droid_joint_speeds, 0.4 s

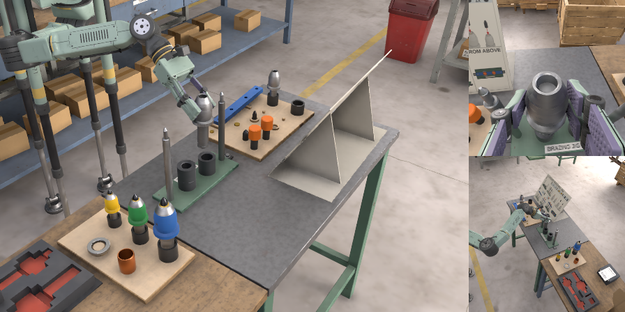R joints 51 101 -76 102 -115 62 48, 907 52 1011, 79 15 -59, 20 -98 1, 48. Torso joints 583. Base. Camera 1809 -533 1633, -64 49 -59, 60 80 2

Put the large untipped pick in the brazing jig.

[-0.01, -0.05, -0.06, 0.00, -0.07, -0.05, 0.01, 0.68, 0.000, 0.000, 0.000, 0.000]
